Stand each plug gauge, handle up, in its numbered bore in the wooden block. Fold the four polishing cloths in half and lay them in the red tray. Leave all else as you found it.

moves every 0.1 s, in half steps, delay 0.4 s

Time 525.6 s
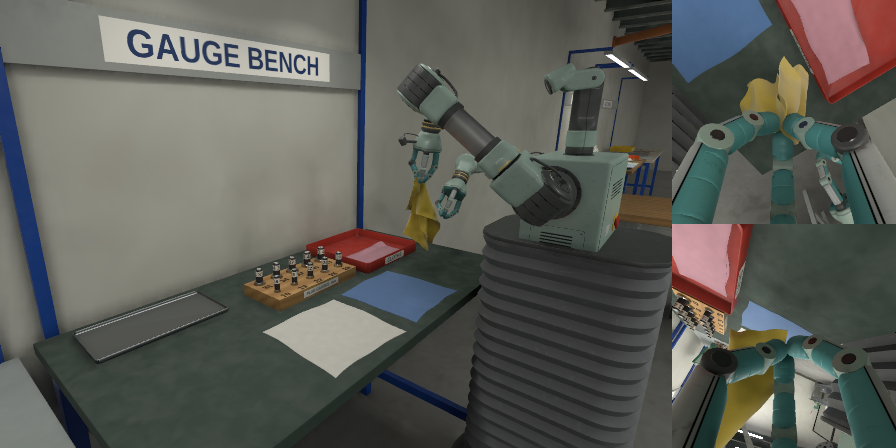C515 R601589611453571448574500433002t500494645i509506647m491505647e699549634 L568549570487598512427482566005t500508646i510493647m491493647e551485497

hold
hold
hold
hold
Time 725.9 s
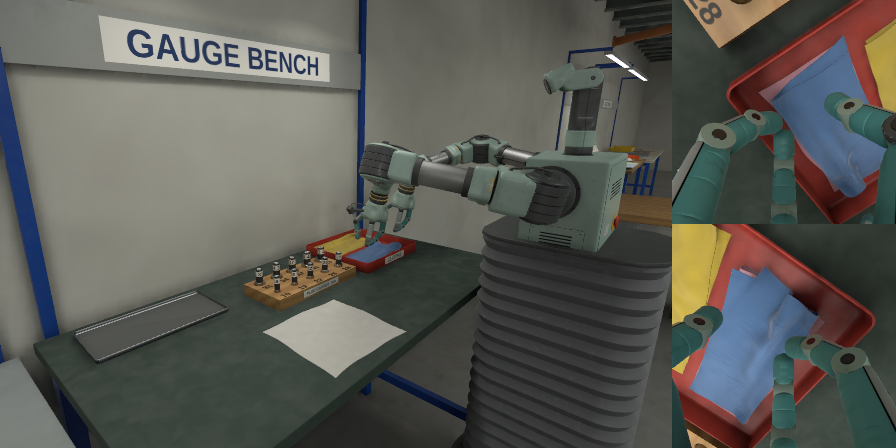C515 R558605618482597516575524438038t500439647i508505646m491505647e636530620 L527604573482597516428476565027t500545647i509495647m491495646e528529496

R507528493491484487500
R506528491492484488500
R506524494493484490500
R507522496495488492500
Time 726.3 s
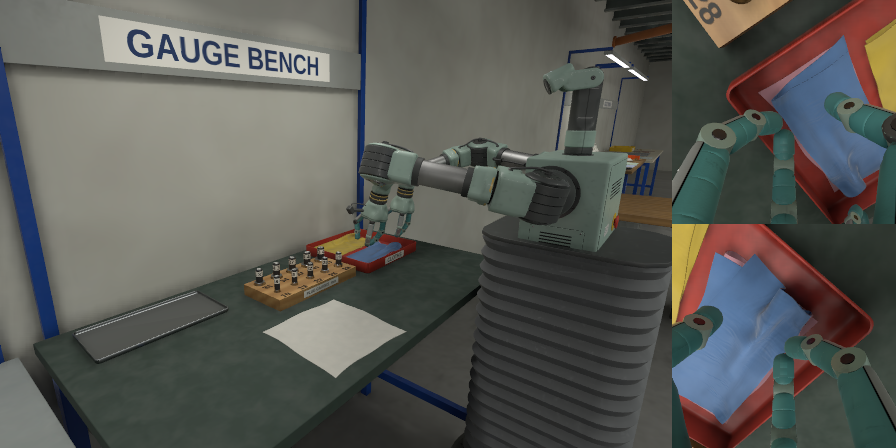C515 R559610616488599509582515445038t500439647i508505646m491505647e635533619 L527604573482597516428476565027t500545647i509495647m491495646e528529496

R505518497496490493500
R505516497
R503516498
R503516498
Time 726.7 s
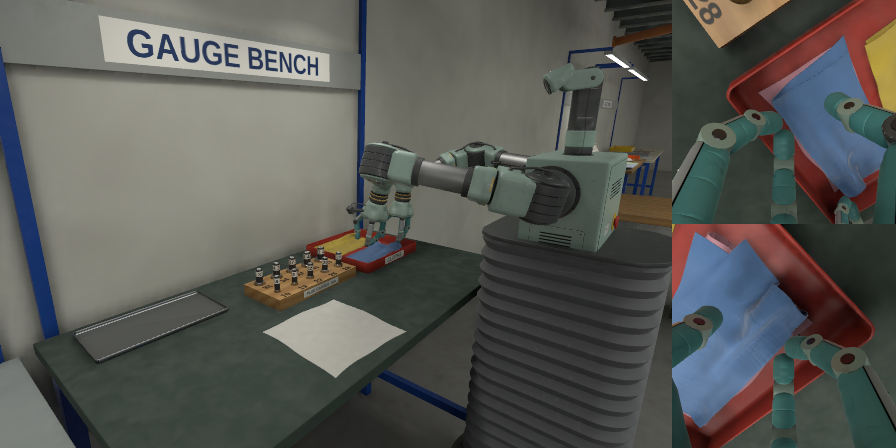C515 R560615615494600504587507452038t500439647i508505646m491505647e632536618 L527604573482597516428476565027t500545647i509495647m491495646e528529496

R503516498
R503516498
R502516499
R502516499
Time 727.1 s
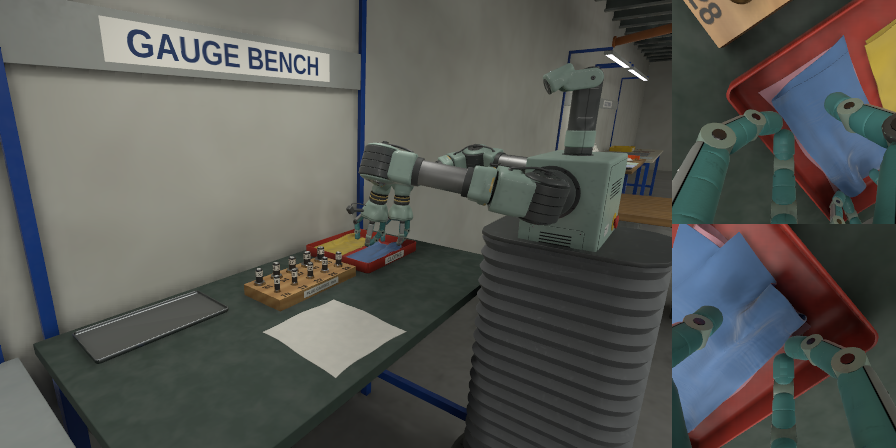C515 R560618615496600502589505455038t500439647i508505646m491505647e631538617 L527604573482597516428476565027t500545647i509495647m491495646e528529496

R502516499
R503514498
R503514498
hold
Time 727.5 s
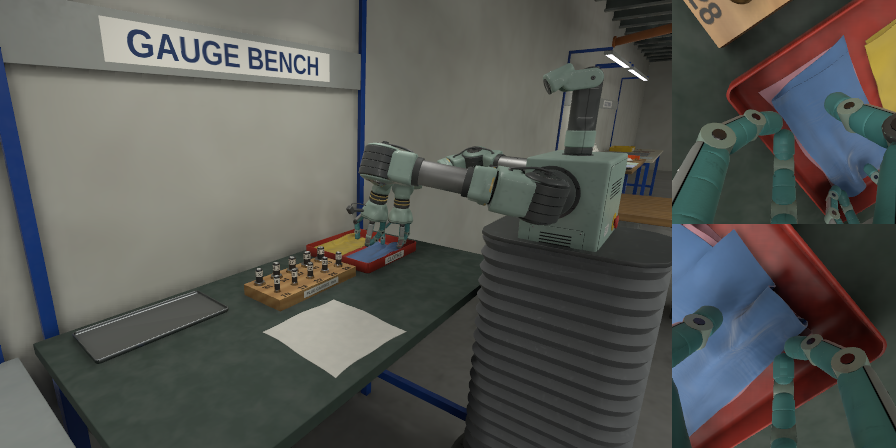C515 R560621615496600502589505455038t500439647i508505646m491505647e630540617 L527604573482597516428476565027t500545647i509495647m491495646e528529496

hold
R502500499
hold
hold
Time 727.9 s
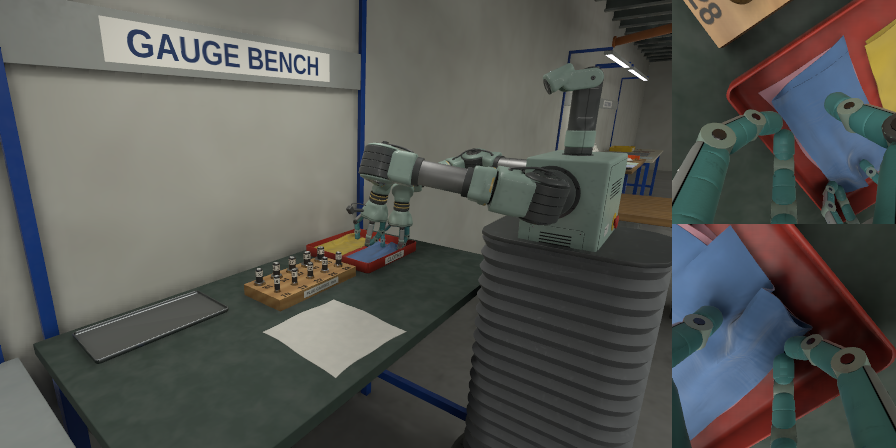C515 R560624615496600502589505455038t500439647i508505646m491505646e630542617 L527604573482597516428476565027t500545647i509495647m491495646e528529496

hold
Rt500494500
hold
Rt500494500
Rt500495500
Rt500495500
Rt500495500
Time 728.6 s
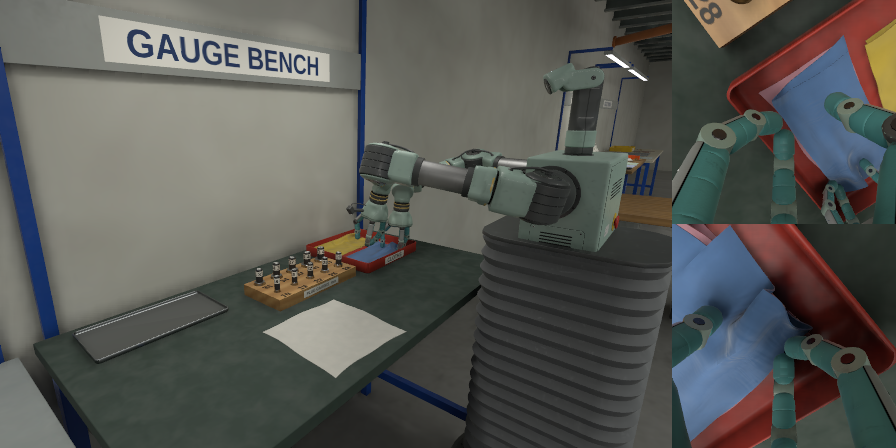C515 R560624615496600502589505455038t500438647i508505646m491505646e630543617 L527604573482597517428475565027t500545647i509495647m491495646e528529496

Rt500495500
Rt500495500
Rt500495499
hold
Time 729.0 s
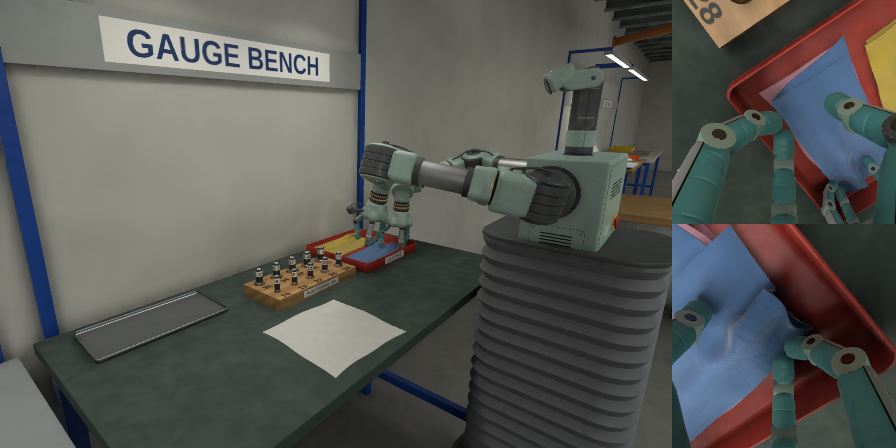C515 R560624615496600502589505455044t500430647i508505646m491505646e630543617 L527604573482597516428476565027t500545647i509495647m491495646e528529496

Rt500499500
hold
hold
Rt500512501
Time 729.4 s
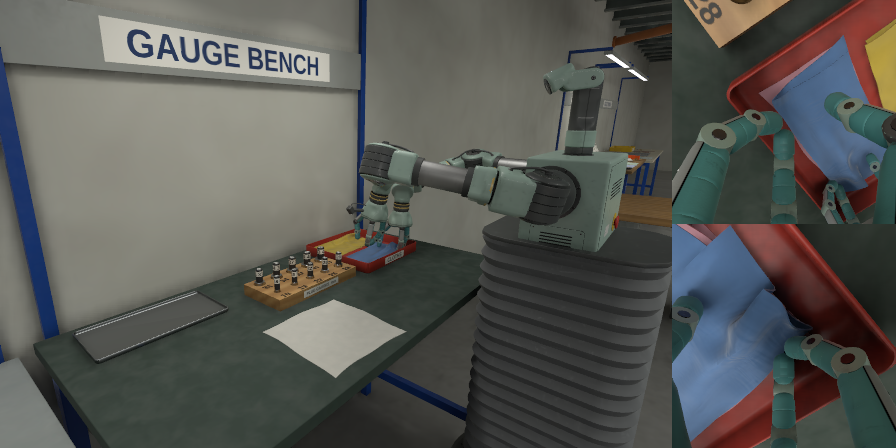C515 R560624615496600502589505455048t500423647i508505646m491505646e630543617 L527604573482597516428475565027t500545647i509495647m491495646e528529496

hold
Rt500511500
Rt500509499
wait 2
Rt500501500
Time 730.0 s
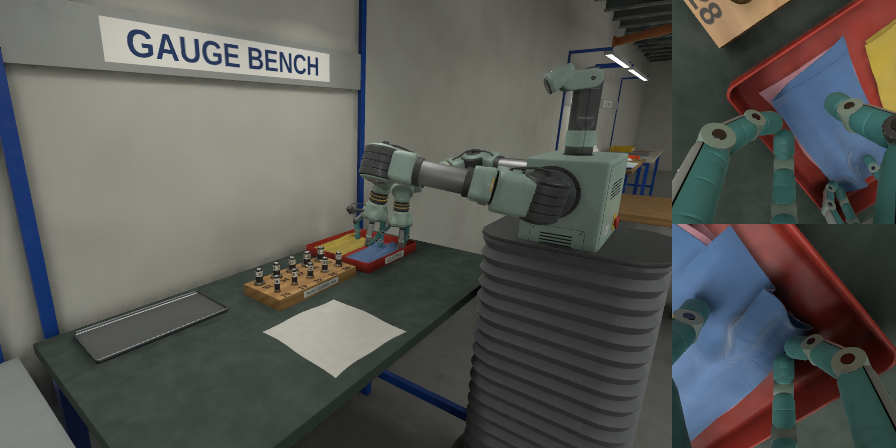C515 R560624615496600502589505455043t500431647i508505646m491505646e630543617 L527604573482597517428475565027t500545647i509495647m491495646e528529496

hold
hold
R503500498499500498500
hold
R502500499498500497500
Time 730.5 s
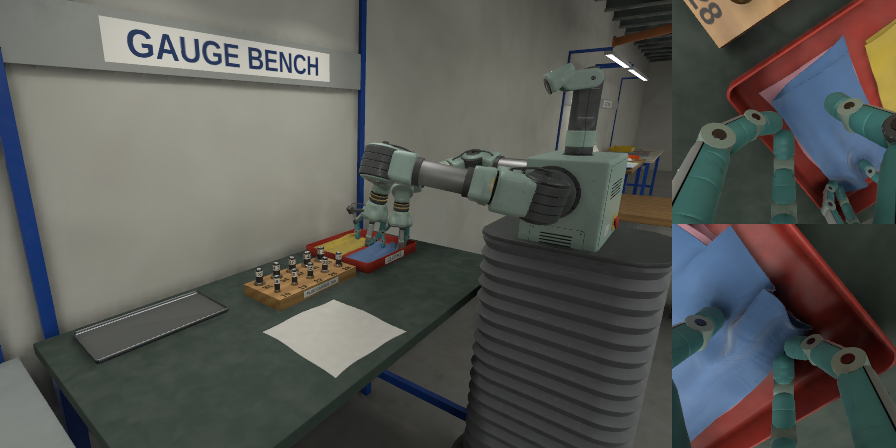C515 R560624615496600502589505455037t500440646i508505646m491505646e630543617 L527604573482597516428475565027t500545647i509495647m491495646e528529496

hold
R502502499498500497500
R502502499499500496500
hold
R502502499499500496500
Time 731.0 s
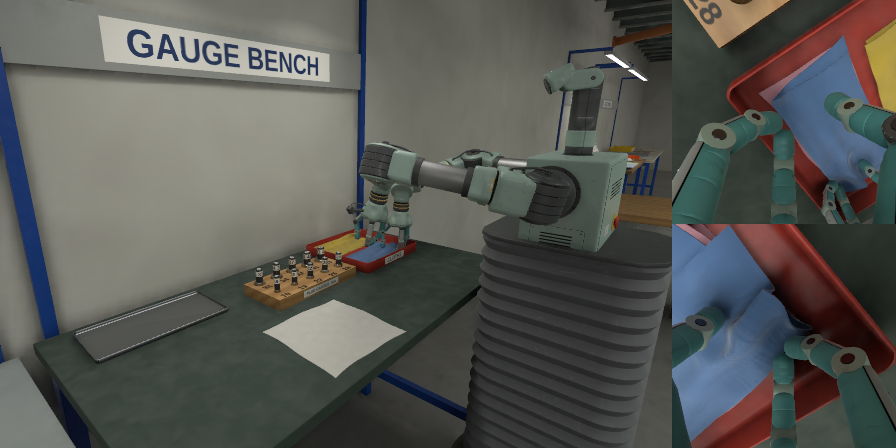C515 R560624615497600501589503455036t500440646i508505646m491505646e630543616 L527604573482597516428476565027t500545647i509495647m491495646e528529496

hold
hold
hold
hold
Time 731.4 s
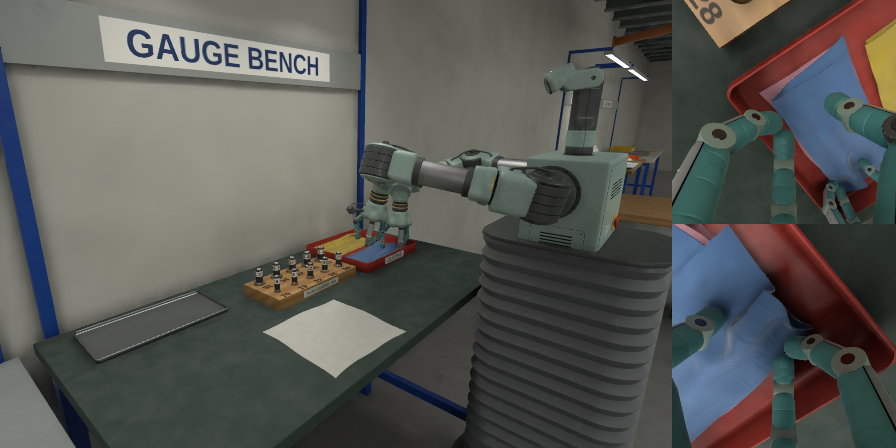C515 R560624615499600501589501454036t500440646i508505646m491505646e628543615 L527604573482597517428475565027t500545647i509495647m491495646e528529496

Rt500493500
hold
Rt500493500
Rt500494500
Rt500494500
Rt500495500
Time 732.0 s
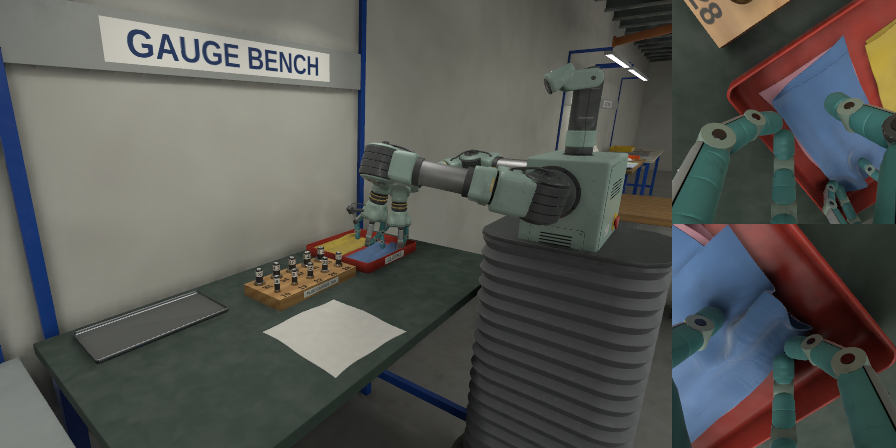C515 R560624615500600501589500454037t500439647i508505646m491505646e627543615 L527604573482597517428475565027t500545647i509495647m491495646e528529496

hold
hold
hold
Rt500513500
